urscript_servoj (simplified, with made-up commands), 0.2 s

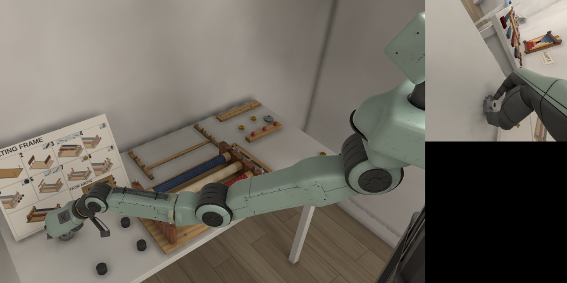R joints -24 51 37 2 -42 -47, 851 329 846, 43 -26 -87, 51 86 0, 21, tips 19 28 148, 20 84 150, 8 52 89, -14 48 79. Torso joints 609. Base. Camera 55 718 1871, 41 -66 -63, -83 -55 4
servoj([-0.4134, 0.8971, 0.6493, 0.0375, -0.7416, -0.8212])
rq_move(209)
set_thumb([0.019, 0.028, 0.148])
set_index([0.020, 0.084, 0.150])
set_middle([0.008, 0.052, 0.089])
set_ring([-0.014, 0.048, 0.079])
set_torso([0.609])
set_base([0.000, 0.000, 0.0000])

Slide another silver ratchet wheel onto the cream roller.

rq_move(222)
set_thumb([0.019, 0.033, 0.148])
set_index([0.020, 0.080, 0.150])
set_ring([-0.014, 0.049, 0.079])
set_base([0.000, 0.000, 0.0005])
